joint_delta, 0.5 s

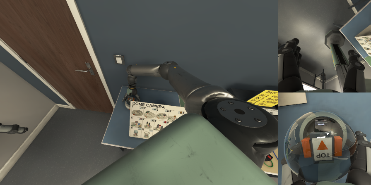R joints 72 29 -98 58 -71 8 70, 567 -233 32, -16 16 -97, 66 75 2, 112, tips 0 -68 145, 23 83 143, 0 62 147, -23 77 145. L joints 162 53 -133 128 -84 41 -118, 381 301 466, 0 0 -100, 0 -100 0, 126, tips 0 76 145, 23 -74 147, 0 -74 147, -23 -74 147. Torso joints 860. Base. Camera 120 -38 758, 53 -32 -78, -52 -86 0

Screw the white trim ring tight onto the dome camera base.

R500500501502498498498485t500526503i500498501m500462500r500500500 L501500500500500500500500 B500500500
